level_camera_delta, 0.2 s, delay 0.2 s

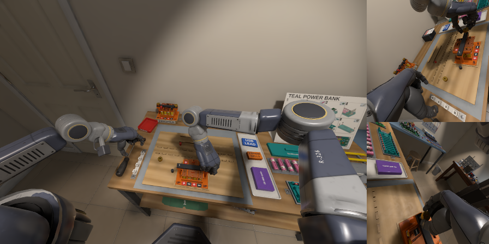R 107 501 249, 0 100 0, 51 0 -86, 19, tips 15 28 125, 24 62 125, 6 63 125, -10 41 60, -21 41 54. L -217 457 307, 0 100 0, -71 0 -71, 40, tips 15 -9 124, 15 -85 125, 6 -44 74, -10 -40 66, -21 -39 59. Base. Camera 1462, 0 69 72, 100 0 0

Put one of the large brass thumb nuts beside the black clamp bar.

R501502500500500500485t500505499i500498499m500496498r500500500l500499501 L500500500500500500499t500500500i500500500m500500500r500500500l500500499 B500500500
